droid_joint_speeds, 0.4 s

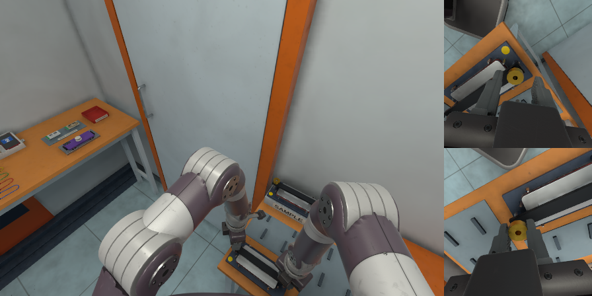R joints 1 -5 85 99 -22 0 -111, 249 -194 101, 1 0 -100, 75 67 0, 27. L joints -35 41 30 92 -1 16 135, 369 -25 106, 0 1 -100, 98 17 0, 47. Torso joints 875. Base. Camera 23 3 901, 72 4 -69, 5 -100 0

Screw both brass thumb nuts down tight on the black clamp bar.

[0.01, 0.06, -0.04, 0.02, -0.01, -0.05, -0.02, 0.82, 0.00, 0.00, 0.00, 0.01, 0.00, 0.00, 0.00, 0.50, 0.000, 0.000, 0.000, 0.000]
